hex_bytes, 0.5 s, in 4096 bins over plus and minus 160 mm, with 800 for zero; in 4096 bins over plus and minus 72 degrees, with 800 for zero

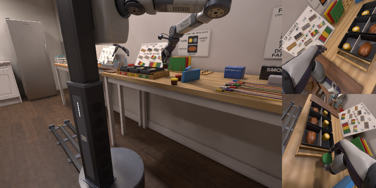R 171 103 1039, 0 100 -1, -34 1 94, 24, tips 15 20 124, 15 72 125, 6 45 63, -10 42 56, -22 42 51. L -193 58 1408, 0 100 0, -97 0 -25, 96, tips 15 27 114, 21 -119 116, 4 -120 117, -12 -119 114, -28 -114 95. Base. Camera 1069, -1 30 95, 100 4 0

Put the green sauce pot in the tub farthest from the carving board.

888C067997F2801B2CE908008008008008008008008008008008008008008008008008008008008008000008007E98087FF80B800800800800800800800800800800800800800
